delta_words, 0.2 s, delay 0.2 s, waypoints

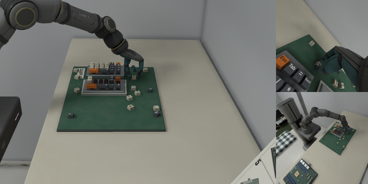R 3 585 1196, 0 100 0, 100 0 6, 5, tips 13 26 104, 13 52 106, 6 36 62. Base. Camera 607, 1 48 88, 100 -3 0

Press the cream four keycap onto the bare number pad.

R left 7 up 25 near 3 ccw 5 close 5t501509497i502490496m500500497 B500500500
